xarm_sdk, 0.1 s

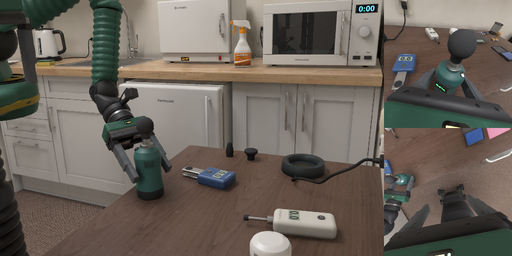R 380 19 295, 0 0 -100, 0 -100 0, 110. L 508 251 62, 76 -27 -58, -34 -94 0, 75. Camera 1008 -320 385, -53 80 -29, 84 54 -4
right.set_servo_cartesian([380.4, 18.6, 295.5, 179.9, 0.1, 0.0])
right.set_gripper_position(850)
left.set_servo_cartesian([508.4, 251.2, 62.4, 179.9, -54.3, -19.6])
left.set_gripper_position(580)

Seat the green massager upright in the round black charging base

right.set_servo_cartesian([380.4, 18.8, 295.4, 180.0, 0.1, 0.0])
left.set_servo_cartesian([508.1, 251.6, 62.7, 180.2, -54.3, -19.8])
left.set_gripper_position(327)
